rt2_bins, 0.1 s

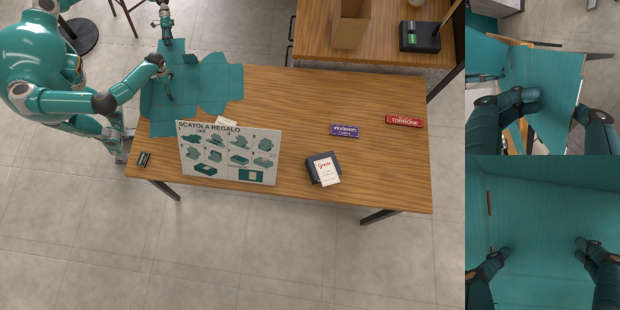R 557 -50 18, 0 1 -100, -12 99 1, 102, tips 0 -60 145, 12 59 146, -12 60 146. L 547 224 -2, 2 -79 -61, 4 61 -79, 9, tips 0 15 130, 12 -12 131, -12 -11 131. Base. Camera 943 -912 1364, -6 34 -94, 100 -5 -8

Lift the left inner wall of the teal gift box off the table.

0 128 128 128 128 128 128 79 128 128 128 128 128 128 128 128 128 128 128 128 128 128 128 255 128 123 125 128 132 125 128 132 126 128 128 128
